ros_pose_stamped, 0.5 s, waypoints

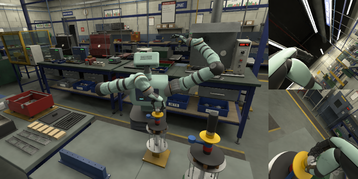R 452 102 355, 0 -1 -100, 13 99 -1, 19, tips 8 23 104, 20 53 104, 6 56 105. L -153 209 660, -38 -78 -50, 25 43 -87, 81, tips 13 10 103, 18 -89 104, 3 -90 105. Base. Camera 1229 134 812, -90 -19 -39, -19 98 -4
right_pose: {position: {x: 0.4520, y: 0.1023, z: 0.3545}, orientation: {x: -0.064, y: -0.998, z: 0.003, w: 0.001}}
right_gripper: {position: 0.0186}
right_thumb: {thumb_x: 0.0082, thumb_y: 0.0232, thumb_z: 0.1039}
right_index: {index_x: 0.0199, index_y: 0.0527, index_z: 0.1041}
right_middle: {middle_x: 0.0058, middle_y: 0.0561, middle_z: 0.1053}
left_pose: {position: {x: -0.1534, y: 0.2090, z: 0.6604}, orientation: {x: -0.211, y: -0.839, z: 0.490, w: 0.105}}
left_gripper: {position: 0.0806}
left_thumb: {thumb_x: 0.0128, thumb_y: 0.0103, thumb_z: 0.1033}
left_index: {index_x: 0.0178, index_y: -0.0890, index_z: 0.1043}
left_middle: {middle_x: 0.0034, middle_y: -0.0895, middle_z: 0.1052}
base: {forward: 0.0000, left: 0.0000, turn_left: 0.000}

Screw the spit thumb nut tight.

right_pose: {position: {x: 0.4543, y: 0.1026, z: 0.3547}, orientation: {x: -0.248, y: -0.969, z: 0.003, w: 0.001}}
right_gripper: {position: 0.0032}
right_thumb: {thumb_x: 0.0174, thumb_y: 0.0491, thumb_z: 0.0938}
right_index: {index_x: 0.0179, index_y: 0.0447, index_z: 0.1021}
right_middle: {middle_x: 0.0047, middle_y: 0.0422, middle_z: 0.0996}
left_pose: {position: {x: -0.1518, y: 0.2092, z: 0.6606}, orientation: {x: -0.210, y: -0.840, z: 0.489, w: 0.105}}
left_thumb: {thumb_x: 0.0127, thumb_y: 0.0103, thumb_z: 0.1033}
